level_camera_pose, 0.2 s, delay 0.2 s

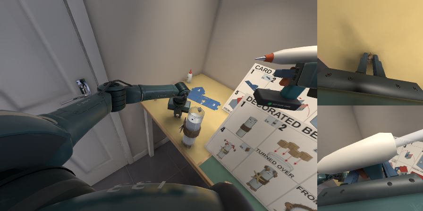R 362 174 307, 17 44 88, 98 0 -19, 55. L 110 549 500, 4 98 17, 96 0 -27, 16. Base. Camera 566, 0 69 73, 100 0 0
R591543327517544588598500481055 L528637375504598517596500473016 B500500500

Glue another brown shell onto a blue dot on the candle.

R590543327517544588598500481053 L529624374518596521592491461012
